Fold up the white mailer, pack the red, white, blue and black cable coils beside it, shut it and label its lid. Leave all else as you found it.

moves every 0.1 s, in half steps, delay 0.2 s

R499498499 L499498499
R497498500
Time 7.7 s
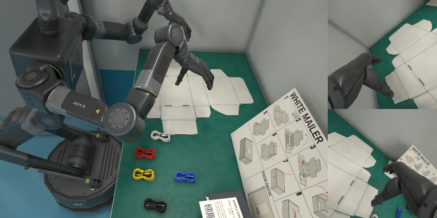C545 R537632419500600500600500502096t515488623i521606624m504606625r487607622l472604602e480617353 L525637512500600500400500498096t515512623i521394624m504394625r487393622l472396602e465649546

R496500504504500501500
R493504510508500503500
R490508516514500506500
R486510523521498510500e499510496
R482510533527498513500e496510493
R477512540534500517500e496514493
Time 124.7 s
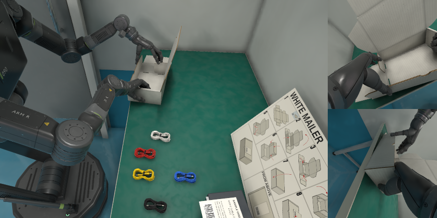C545 R487675441558582501514488598004t514536624i521554623m504556624r488557621l473559609e447623340 L488663496509597480401510505096t512507624i521394624m507379619r487393621l472396602e392653500

R503538503493504496500l500497499
R503548503492504497500t507537480i499487494
R504556501489506497500r500496498 Lt501494501
R504558501489504497500 Lt502491502
Lt503489502
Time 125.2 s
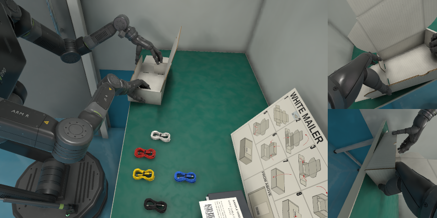C545 R487676441558582497517491598003t513536624i521554623m504556624r488557621l473559609e448623343 L488663495509598480401510505096t511505625i521394624m507378619r487393621l472396602e392653499

Lt503489502
R507504504500500500500 L508506506499500501500
hold
hold
hold
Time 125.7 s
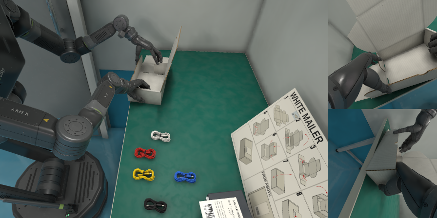C545 R486676441555583494519494598003t512536623i521554623m504555624r487557621l473558609e448623344 L488663495510597480401511505096t512502625i521394624m507378620r487393621l472396602e392653499

hold
Rt506531486i499491496m500494498r500498500l499500500
R494510497t505525489i499493497m500495498r500499500
R494524497499498496500t504521492i499495498m500496498
R492542494497498494500t503518493l500499500
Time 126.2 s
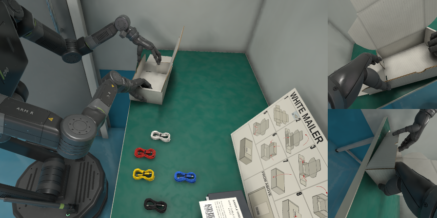C545 R488676442556583494520494598003t513537623i521555623m504556624r487557621l473558609e448623344 L489664496508597479401509505086t513494627i521394624m504393625r487393621l472396602e392653500

R490558493496498493500t504517494i500497499m500498499
R489570492496498493500t505516494i500498499
R489570489t506515495
R504502501500500500500t506514496i500499500 L504502501
hold
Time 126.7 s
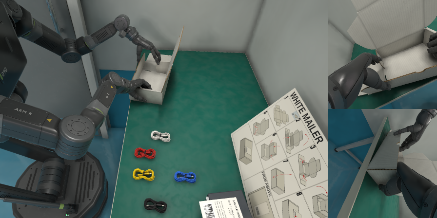C545 R488677442557582494520494598005t511536623i521555623m504556624r487557621l472558609e447624345 L488663496508598479401509505086t513494627i521394624m504393625r487393621l472396602e392653500

Rm500498499r500499500
Rt504514496i500497499
hold
L497496497t501507499i500501500m500502500r500502500l500501500
Rt504520492i499493497m500495498r501497499 L499480499t501507497i500506501m500507500r500507500l500505503
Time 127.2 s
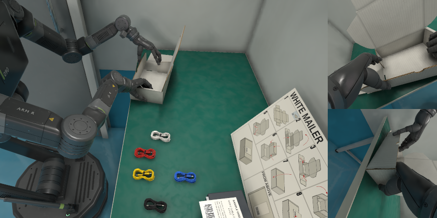C545 R488677443556583494520494598005t512536624i521556624m504557625r487558621l473558609e448624345 L489664496508597479401509505084t514493627i521394624m504393625r487393621l472396602e392653500

L499458499t501501497i500512501m500513500r500512500l500508504
R496506490500498497500t504521492i500492497m501494498 L496440496t501497498i500515500m500513500r500512500
R493506482500496497500 L492438492t500498499i500511500m500511500r500511500l501507503
R489506463500490497500 L487450487t500499500i500505500m500505500r500505500l501506503
R483506443499484499500i499491496 L486466483m500503500r500504500l500504502
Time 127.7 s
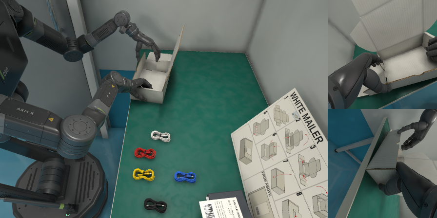C545 R488677443556583494519494598004t512538623i520557624m504557625r488558622l472558609e448624345 L488657496508597479401509505075t515496624i521407625m504405625r488404621l472403606e394651501

R480508426499480499500i499489496m500493497 L487482484l500503501
R479508422499480499500e492476418
R482508431499482499500
R483508441499484499500t501519492m500494497
R487508459
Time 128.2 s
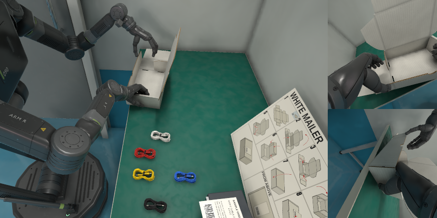C545 R485676432557582502507493600004t514538624i521558624m505557625r488556621l472557609e447621331 L486650494508598479401509505069t515495624i521412625m504411625r488411621l472409609e395649502

R493508476 Ll500501500
R497508489499498501500t500519492i500490496m500495498
Lt500498500l500501501
Ll500501501
Rt499519492 B500498500
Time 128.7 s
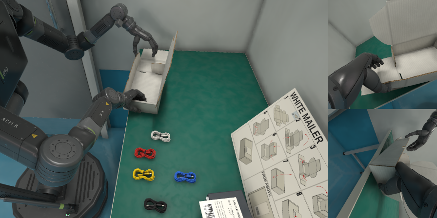C545 R483676425557582506500493600004t514538624i520559624m504556625r488555621l472557609e445618323 L486650494508597479401509505069t515495624i521412625m504411625r488411621l473410609e395649502

Ll500499500 B499490500
B497479501
B496476501
Rt498518493i500489497 B498485500
hold
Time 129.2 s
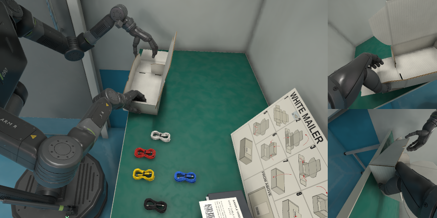C545 R483676422557582505500493600004t514538624i520559624m504557625r488555621l472557609e446618319 L486650491508597479400509505068t515495624i521412625m504411625r488411621l472410609e395649498

Lt500498501
Rt497519492
hold
Lt500498500
hold
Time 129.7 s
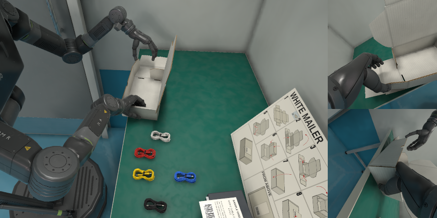C545 R483677416557582505500493600004t513537624i520557624m504555624r488555621l472557609e445618314 L486650486508597479401509505069t515495625i521412625m504411625r488411621l472410609e395649494

hold
Lt501498500
hold
hold
R499498499499502499500 L486486500t502498500
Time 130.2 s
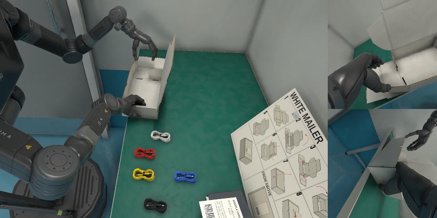C545 R483677416556582506500493600004t512537624i521557624m504556625r488555621l472557609e446617315 L486650486508598479401509505068t514495625i521412625m504411625r488411621l472410609e395649494

R500498497496504499500 L465474501501500499500
R500496497494506497500t498520491i500490496m500496498 L428470504503498492500
R501496496492508497500 L394482504504498482500t500501500
R500494497492508497500 L373508506507498476500e360554493
R500494497490508496500 L370536506506498475500e336558469
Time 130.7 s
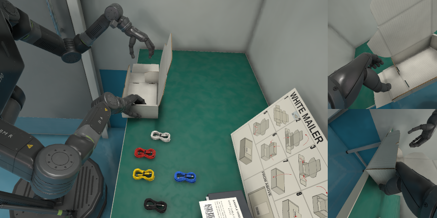C545 R483676416556583502503496600004t510537624i521556624m504557625r488558621l472558609e446617316 L480646486510597480401511504067t516493625i521412625m504411625r488411621l472410609e391650496

R500494497490508496500 L378562506506498475500t499501500e323554442
R501496496492508497500 L393576506507498476500
R500496497494506497500 L425572504506498480500
L459556504504496487500
L486534500503498494500
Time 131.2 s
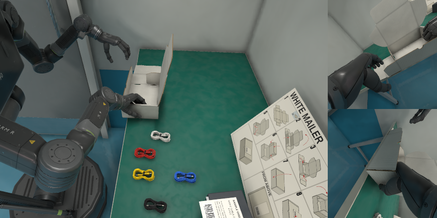C545 R483676415558581492509503600004t510537623i521556624m504557625r488557621l472558609e447617319 L452656488531594485405531504068t515494625i521412625m504411625r488411621l472410609e352663487

R501500499 L497514500
Rt500520492i499492497r500496498l501499500
L501498499500500500500
hold
hold
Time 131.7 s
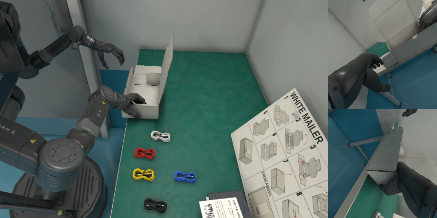C545 R483675415558581490511504599004t510537623i521556624m504557625r488557621l472558609e447617320 L447664489536592488407537503068t515494625i521412625m504411625r488411621l472410609e341664480

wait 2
R497498497 L501500499
hold
R497498497
R499498499
Rt501520492r500497499l499499500
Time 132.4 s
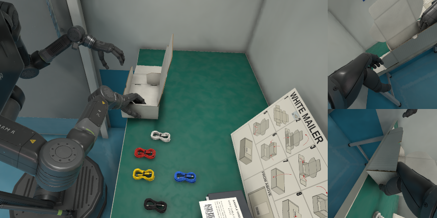C545 R483675415558581490510504599004t510537623i520556624m504557625r488557621l473557609e447617319 L447664489537592488407537503068t515494625i521412625m504411625r488411621l472410609e341664480

hold
R499498499500498500500 L499502496
R493498499500492500500 L493516496500498500500
R490498496501486499500 L489526494
L492520494500498500500
R497496497
hold
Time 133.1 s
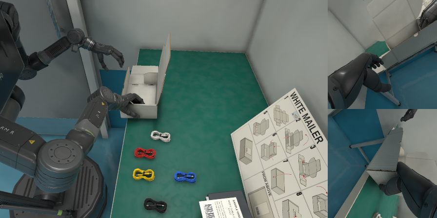C545 R482675415559581494505504600004t510537623i520556624m504557625r487557621l472557609e447616318 L446667489537592488407537502068t515494625i521412625m504411625r488411621l472410609e339664478

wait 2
L499498499
Rt500513496i500495498m500497499r501498499 L499500499
Rt500503499i500499500m500499500r500499500 L503504500
R501498499500500506500t500499500i500501500m500501500r500501500l500501500 L504510501
R504496501500500517500t500499500i500502500m500502500r500502500l500502500 L506512500
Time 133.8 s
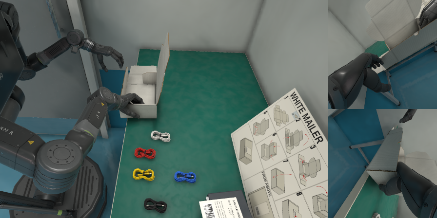C545 R481675415559580494504504600005t510537624i520556624m504557625r487557621l472557609e447616318 L446668488537592488407537502068t515494625i521412625m504411625r488411621l472410609e338664477

R507494504499502530500t500499500i500502500m500503500r500503500l500503500 L506512500
R508492508500504545500t500498500i500503500m500503500r500503500l500503500 L506512500
R511492508499506558500t501493500i500507501m500507500r500507500l500507500 L504510501500502500500
R516490510499508564500t503488500i500514501m500512500r500510500l501511500 L504510501
R514492511499506564500t504488500m500511500r500511500l500511500 L506512503
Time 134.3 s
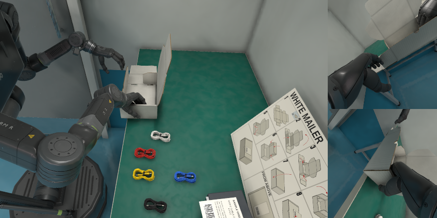C545 R482675416544590493504506600011t510534624i520559624m504560625r487560621l472560609e450610320 L447671489537592488407537502068t515494625i521412625m504411625r488411621l472410609e339665476

R507498510500504548500r500508500l500510500 L506512500
R503506506501502530500t502497500m500503500 L507510499
R499516501500502514500 L513508499
R499522499i501500500 L524504499499502501500e528506500
R499520499 L547496493497502503500
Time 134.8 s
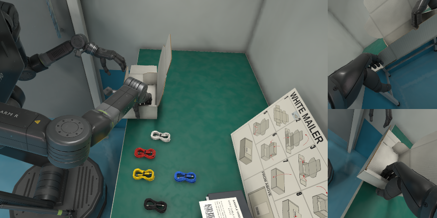C545 R483675418502600491505509599037t514521624i520572625m504572625r487573621l472574609e453607329 L448674489536592488407537502068t515494625i521412625m504411625r488411621l472410609e339665476

R500520497 L566490485496502507500
R499520496500500500500i500502500 L572484468493500510500
Ri500503501 L567480451490502513500
Ri500505501m500503501 L550478434490504516500
Ri500505502 L531478426490506518500
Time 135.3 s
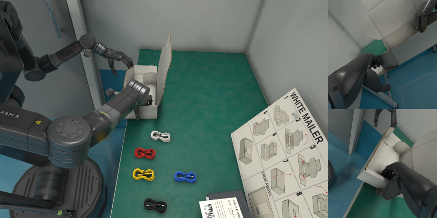C545 R483677419500600493506507600035t515520624i521570624m504571624r487573621l472575609e452609330 L459673487533593484406533502067t515494625i521413625m504412625r488411621l472410609e353666478

Ri500506502 L507482422489508520500
Rm501504502 L486488424491510520500e528504483
Ri500507502 L468492433493510518500i501498500
Ri500508502 L459496450493510516500
Rt501500501m500504502 L470496473496506510500
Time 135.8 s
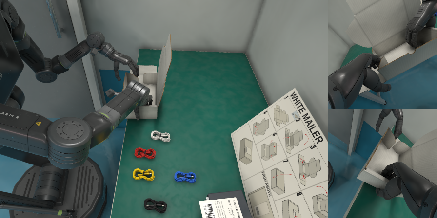C545 R483677419500600493506507600035t515520624i521570625m504572625r487573621l472575609e452610330 L464669469517595475402519505068t515494625i521412625m504412625r488411621l472410609e366667476

Ri499509502
Li500501500
Rt500500499i499510501 Li500502500
hold
Ri499511501 Li500502500
Rm500504501
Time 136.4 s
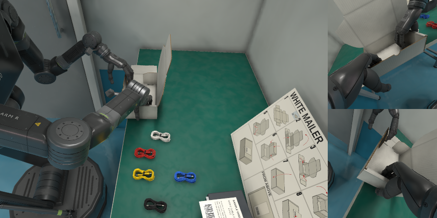C545 R483677419500600494506506600036t515520625i521570626m504573626r487573621l472575609e452610330 L458669462509596472401512509068t515494625i521410625m504412625r488411621l472410609e365667475

Ri500510501 L501502501i500502500
L503502503
hold
L501500501
Li499502500
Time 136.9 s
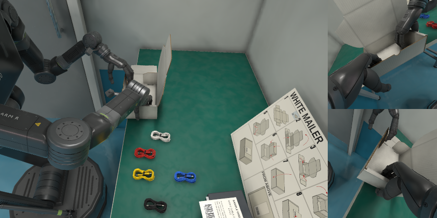C545 R483677419500600494506506600038t515520624i521573625m504573625r487573621l472575609e452610330 L458669463509596472401512509068t515494625i521411625m504412625r488411621l472410609e365667475

hold
L516492513500498497500
Rm499503501 L541482533504496490500i500502501
L549466550507490482500
Ri501508501 L538448558509488477500
L508450565511482469500i500499500
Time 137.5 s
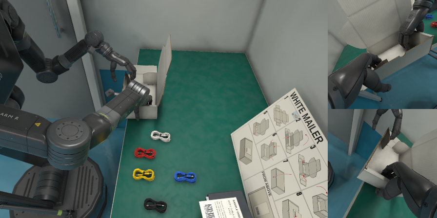C545 R483677419500600494506506600038t515520624i521573625m504573625r487573621l472575609e452610330 L463667466514595473402516507067t515494625i520413626m504412625r488411621l472410609e367667476

L480464576517474458500e431512479
L466488585520468449500e393518452
L463502590521466445500e384512446
L472516593523466446500e383498465
L479530592523466446500e398490477
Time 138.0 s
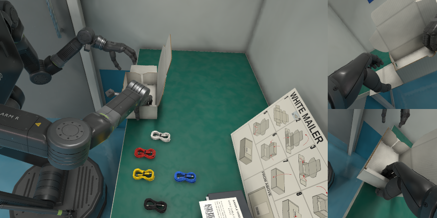C545 R483677419500600494506506600038t515520624i521573625m504574625r487573621l472575609e452610330 L463658485547588490412547493068t515494625i521412626m504412625r488411621l472410609e358668474

L490546586523468446500e421484489
Rm500502501 L500562576521468448500e448484510
L514574559516474462500
Ri500508502 L528578540509484477500
L547556521
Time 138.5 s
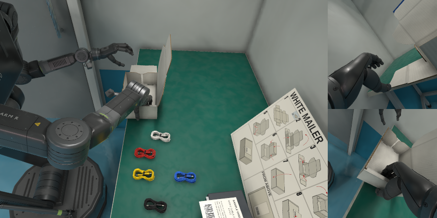C545 R483677419500600494506506600038t515520624i521573625m504574625r487573621l472575609e452610330 L461667506578558521444581485068t515494625i521412626m504412625r488411621l472410609e337666470

L562528509
Ri501509501 L562488500500500503500
Rm500501500 L548456494499500507500
L528426489497500511500
L516408479496500516500
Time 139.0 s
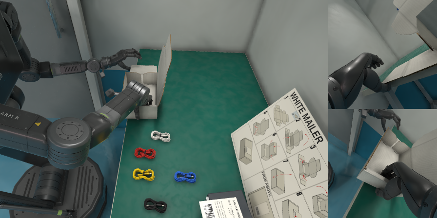C545 R483677419500600494506506600038t515520624i521572626m504574626r487573621l472575609e452610330 L473674511581553525449585484068t515495625i521412626m504412625r488411621l472410609e346666476

L510404467494504517500t501499500
Rm501500500 L509406458494508520500e557506460
Rm500499500 L510416448494516520500t501498500e534496525
L510424436496524518500e517488576
L509440429496528518500t501497500e514486579
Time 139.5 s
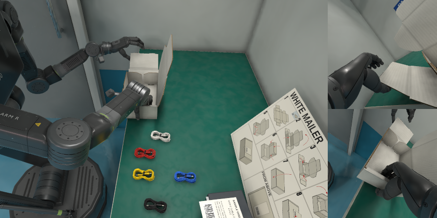C545 R483677419500600494506506600039t515520624i521573626m504575626r487573621l472575609e452610330 L476653503574565520438576483069t514496624i521412626m504412625r488411621l472410609e360670460

L504458425497526517500t502497500
Rm500499500 L504470422497524517500
Ri500509500 L506478421497522517500
L509486421499518518500
L510496419500514520500t501500500
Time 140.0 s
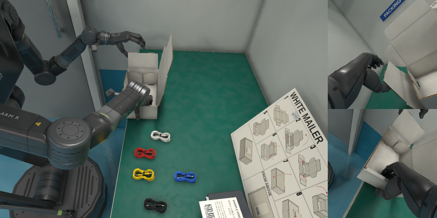C545 R483677419500600494506506600038t515520624i521573626m504573626r487573621l472575609e452610330 L477642485566575504425566496067t515493624i521412626m504412625r488411621l472410609e365668473

L513510428500514531500
L517522443501516547500
L517532469503528545500e571472537
Ri500508502 L510538496504544530500t503501500e534472554
L503538517501558513500t503502500e501474566
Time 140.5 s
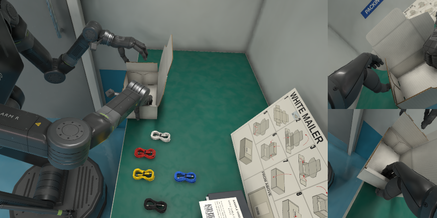C545 R483677419500600494506506600038t515520624i521573625m504573625r487573621l472575609e452610330 L479644469544590497411544507066t513493624i521412626m504412625r488411621l472410609e378665474

L500528528499564501500t503502500e496472569
L501522530496566496500t500501500e503468562
Rm500501500 L503522531493568493500i501502499e514468551
L503526528489562489500t499500500i502502499e518474533
L504530527482554482500e520484514
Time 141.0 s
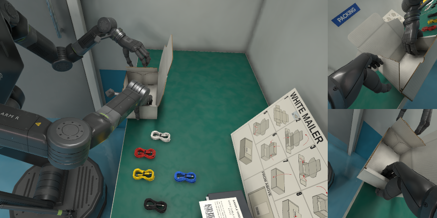C545 R483677419500600494506506600037t515520624i521573625m504573625r487573621l472575609e452610330 L479651472531593479422538550068t516494624i520411626m504412625r488411621l472410609e382658489

L503530520477540477500i502502500
L504528513477524477500
L503518503484512484500i501502501
L501510499i500503501
Ri501509501
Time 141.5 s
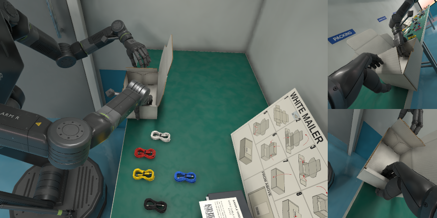C545 R483677419500600494506506600037t515520624i521573625m504573625r487573621l472575609e452610330 L480657477535582454451557565068t515494624i522411625m504412625r488411621l472410609e386655492

hold
hold
L503506486506504503500t500495500i500505500m500503500r500503500l500503500
L506510475508506503500t500494500i500506500m500505500r500505500l500504500
L507512467510510504500t500494500r500505500l500503500
L509512466511510503500t500495500i500506500m500505500r500505500l499499499
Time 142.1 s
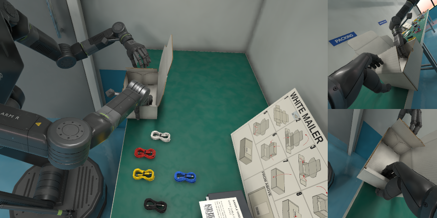C545 R483677419500600494506506600038t515520624i521573625m504573625r487573621l472575609e452610330 L480658477535581452453559566067t515494624i521411625m504412625r488412621l473411609e387655491

Rm500499500 L507512470517514500500t500495500i500505500m500505500r500505500l499497498
L506516475524516496500i500505500m500505500r500505500l499497498
L506520483533522493500t499496500i501505500m500505500r500505500l499492498
L504524487538526490500t499497500i501505500m500505500r500505500
Rm500501500 L503528492542524486500t500496500i501500500m501500500r500505500
